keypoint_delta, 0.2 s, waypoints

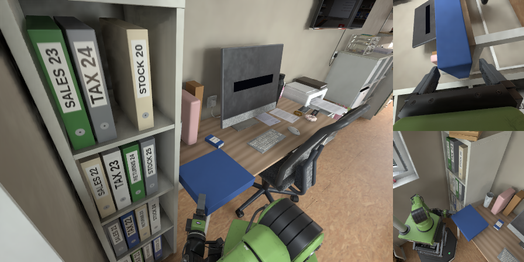R 73 699 459, 13 0 99, 0 100 0, 94. Camera 726, 4 57 82, 100 -8 0

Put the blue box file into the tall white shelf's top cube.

R503499526501541501501461500
